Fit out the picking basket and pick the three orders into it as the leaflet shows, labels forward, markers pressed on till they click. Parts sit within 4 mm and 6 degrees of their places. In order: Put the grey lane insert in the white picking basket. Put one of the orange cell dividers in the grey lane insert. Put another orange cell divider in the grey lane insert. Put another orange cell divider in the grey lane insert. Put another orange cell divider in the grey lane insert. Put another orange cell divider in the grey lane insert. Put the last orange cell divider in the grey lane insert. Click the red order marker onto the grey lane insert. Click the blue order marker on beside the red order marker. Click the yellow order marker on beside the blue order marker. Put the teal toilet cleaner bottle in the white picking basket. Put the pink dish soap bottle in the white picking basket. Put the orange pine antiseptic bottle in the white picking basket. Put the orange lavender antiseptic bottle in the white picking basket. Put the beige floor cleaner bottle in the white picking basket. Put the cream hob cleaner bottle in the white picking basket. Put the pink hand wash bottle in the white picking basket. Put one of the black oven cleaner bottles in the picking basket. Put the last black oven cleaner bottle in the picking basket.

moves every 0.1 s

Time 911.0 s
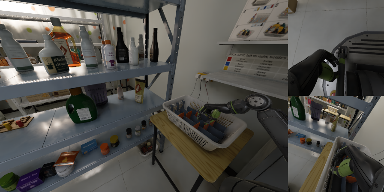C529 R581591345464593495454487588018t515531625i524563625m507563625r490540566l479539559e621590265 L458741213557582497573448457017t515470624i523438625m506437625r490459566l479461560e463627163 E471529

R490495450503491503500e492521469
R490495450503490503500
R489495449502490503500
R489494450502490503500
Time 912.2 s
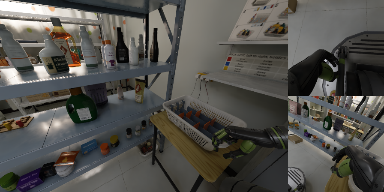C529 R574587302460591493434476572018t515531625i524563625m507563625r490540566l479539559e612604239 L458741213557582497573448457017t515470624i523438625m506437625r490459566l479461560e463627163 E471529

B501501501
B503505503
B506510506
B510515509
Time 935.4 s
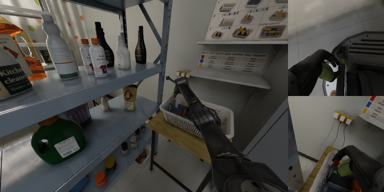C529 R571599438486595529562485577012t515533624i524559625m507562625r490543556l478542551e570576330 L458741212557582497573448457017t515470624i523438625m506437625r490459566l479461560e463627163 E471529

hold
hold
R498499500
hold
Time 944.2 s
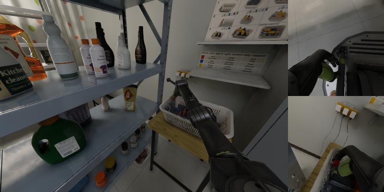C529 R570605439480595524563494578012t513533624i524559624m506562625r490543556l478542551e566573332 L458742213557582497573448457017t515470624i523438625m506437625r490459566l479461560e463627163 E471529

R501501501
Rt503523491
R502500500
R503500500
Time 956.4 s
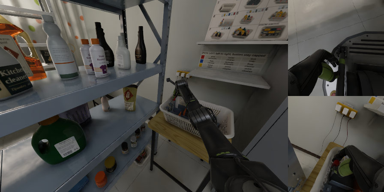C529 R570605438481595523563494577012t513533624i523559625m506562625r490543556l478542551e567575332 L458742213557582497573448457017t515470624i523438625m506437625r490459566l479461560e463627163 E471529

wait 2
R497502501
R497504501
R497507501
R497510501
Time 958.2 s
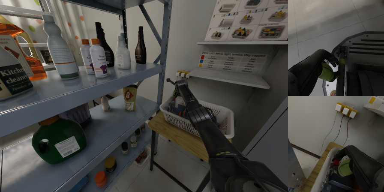C529 R570605438481595524563494578012t514534624i523559625m506562625r490543556l478542551e567575332 L458742213557582497573448457017t515470624i523438625m506437625r490459566l479461560e463627163 E471529

R498504502
R499504503
hold
R499504502
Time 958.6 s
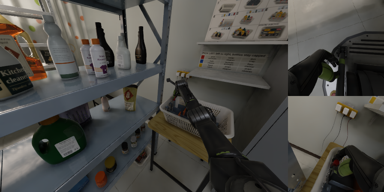C529 R570605439480595524563494578012t514534624i523559625m506562625r490543556l478542551e566574333 L459742213557582497573448457017t515470624i523438625m506437625r490459566l479461560e463627163 E471529

R499504502
R500504502
R500504502
hold
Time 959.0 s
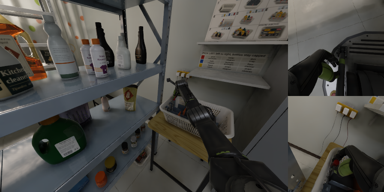C529 R571605439480595524563494578012t515534624i523559625m506562625r490543556l478542551e565573333 L459742213557582497573448457017t515470624i523438625m506437625r490459566l479461560e463627163 E471529

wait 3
R500504501
hold
R501504500
hold
hold
R499500501500500500500
hold
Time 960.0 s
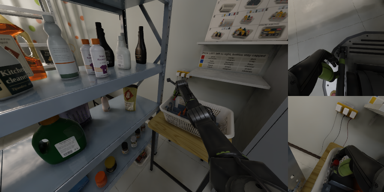C529 R571605439480595524563494578012t515534624i523559625m506562625r490543556l478542551e566573333 L459742213557582497573448457017t515470624i523438625m506437625r490459566l479461560e463627163 E471529

hold
hold
hold
R499499500
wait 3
Rt501518494i499493498m500491497
Rt500506498i500498499m500497499
Rt500499500i500501500m500501500
Rt500497500i500503500m500503500
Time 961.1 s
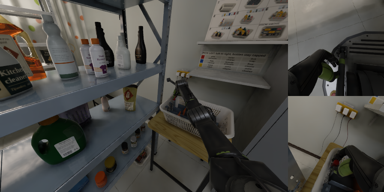C529 R571605439480595524563494578014t514532624i524560625m506563625r490543556l478542551e565573332 L458741212557582497573448457017t515470624i523438625m506437625r490459566l479461560e463627163 E471529

Rt500496500i500505500m500505500
Rt500492500i500509500m500509500r500498504l501498502
Rm500506500r500499503l501497503
Rt501496500m500502500r500498507l500499504
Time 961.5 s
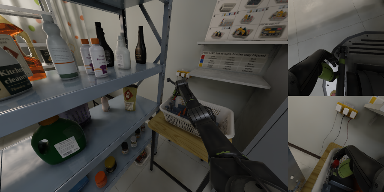C529 R571605439480595524563494578030t514525624i524568625m506571625r490542558l479540553e565573332 L458741212557582497573448457017t515470624i523438625m506437625r490459566l479461560e463627163 E471529

Rr500499504l500499503
R500494499r500500504
R500489498r500500502l500500502
R499484497r500500502l500500502
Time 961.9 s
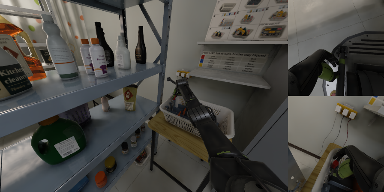C529 R571603439480595524563494578031t515524624i524570625m506570625r490541563l478539556e566573332 L458741212557582497573448457017t515470624i523438625m506437625r490459566l479461560e463627163 E471529

R496481494r500500502
R490475487r500500502l501500502
R487472478499498501500r500499501
R489473467500494502500r500499501l501500502
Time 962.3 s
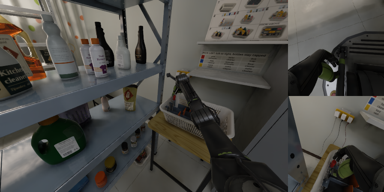C529 R567593433480595523562494578031t515524624i524570625m506570625r490541566l479539558e571575330 L458741212557582497573447457017t515470624i523438625m506437625r490459566l479461560e463627163 E471529

R493477458500490502500l500500501
R495479453500488503500
R496481453500487503500
R497483452500486503500e538505475
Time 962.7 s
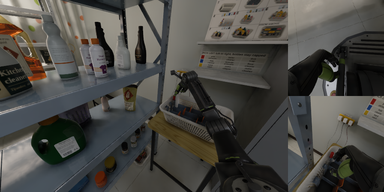C529 R565584413473594521548494587031t515524624i524570625m506570625r490540566l479539559e587583321 L458741212557582497573448457017t515470624i523438625m506437625r490459566l479461560e463627163 E471529

R497486451499486503500e538501473
R499490450499486503500e536502470
R500495450500486504500e531507468
R501501451499487504500e521518469
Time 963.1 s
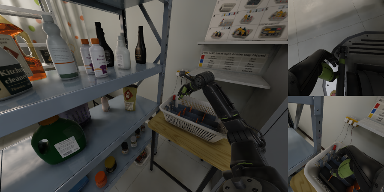C529 R564580391465593515530495595031t515524624i524570625m506570625r490540566l479539559e602585308 L458741212557582497573448457017t515470624i523438625m506437625r490459566l479461560e463627163 E471529

R502507452499487503500
R503513453499488502500
R506518453499489502500
R507521454499490502500
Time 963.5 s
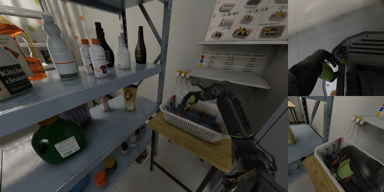C529 R566585370460591509512496599031t515524624i524570625m506570625r490540566l479539559e604600296 L458742212557582497573448457017t515470624i523438625m506437625r490459566l479461560e463627163 E471529

R508522456499490502500e496533465
R507523455499490502500e501526459
R507523455500490502500e504521453
R507523456500490502500e504516449
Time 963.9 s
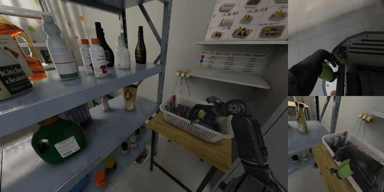C529 R569595350456590504498495600031t515524624i524570625m506570625r490540566l479539559e603612279 L458741213557582497573448457017t515470624i523438625m506437625r490459566l479461560e463627163 E471529

R508523455499490502500e500515448
R507522455499490502500e493515451
R507522456500490502500e493511448
R507523456500490502500e490509448
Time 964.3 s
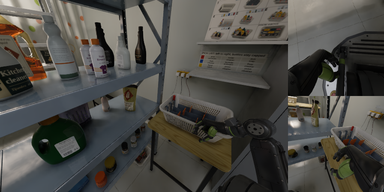C529 R572605330454589497483495598031t515524624i524570625m506570625r490540566l479539559e601619256 L458742213557582497573448457017t515470624i523438625m506437625r490459566l479461560e463627163 E471529

R507523456500491502500e488504447
R507522456499491502500e488499447
R507521458499491502500e485498454
R505517466500492502500e488495462
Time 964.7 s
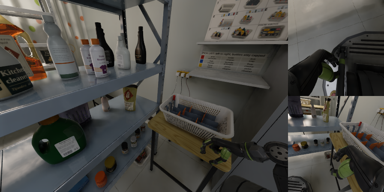C529 R576615310452587491470494595031t515524624i524570625m506570625r490540566l479539559e595620235 L458741213557582497573448457017t515470624i523438625m506437625r490459566l479461560e463627164 E471529

R503512475500494501500e494490468
R501506487e498492482
hold
hold
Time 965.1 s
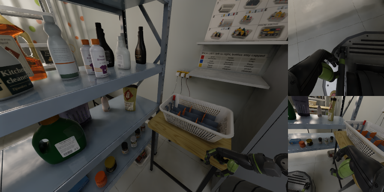C529 R577618303452587489465493594031t515524624i524570625m506570625r490540566l479539559e593617226 L458742213557582497573448457017t515470624i523438625m506437625r490459566l479461560e463627164 E471529

hold
hold
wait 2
R500500501
hold
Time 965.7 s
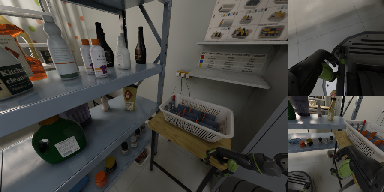C529 R577619304452587488465493594031t515524624i524570625m506570625r490540566l479539559e594617226 L458742213557582497573448457017t515470624i523438625m506437625r490459566l479461560e463627164 E471529

R499499501
hold
hold
B500502502
B500507508
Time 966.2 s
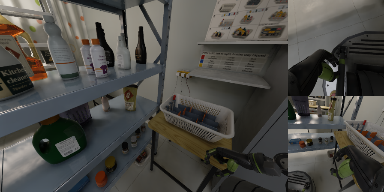C529 R577619304452587488465493594031t515524624i524570625m506570625r490540566l479539559e593617226 L458741213557582497573448457017t515470624i523438625m506437625r490459566l479461560e462627164 E471529

B500515517
B500524526
B499532534
B498538542
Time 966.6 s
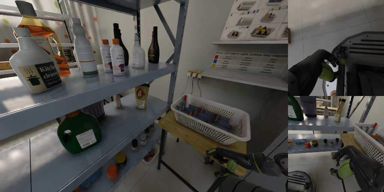C529 R577618303452587488465493594031t515524624i524570625m506570625r490540566l479539559e595617225 L458741213557582497573448457017t515470624i523438625m506437625r490459566l479461560e463627165 E471529

B498545550
B498551557
B497556563
B496560567
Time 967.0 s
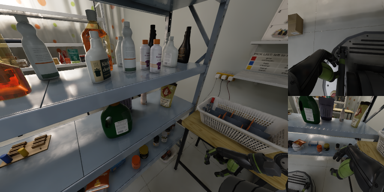C529 R577618303452587488465494594031t515524624i524570625m506570625r490540566l479539559e596617225 L458741213557582497573447457017t515470624i523438625m506437625r490459566l479461560e464627166 E471529

B496564571
B496567575
B496568576
B495570577
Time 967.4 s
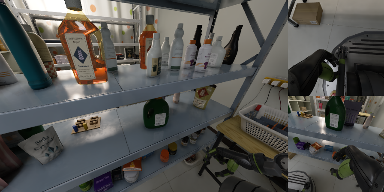C529 R577618303452587488465494594031t515524624i524570625m506570625r490540566l479539559e597617225 L458741213557582497573448457017t515470624i523438625m506437625r490459566l479461560e464627166 E471529

B495570578
B495569577
B496566574
B496564571
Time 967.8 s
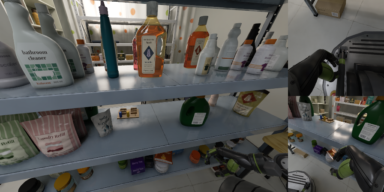C529 R577618303452587488465493594031t515524624i524570625m506570625r490540566l479539559e597617225 L459742213557582497573448457017t515470624i523438625m506437625r490459566l479461560e465627166 E471529

B496560567
B497556562
B498550556
B498544549
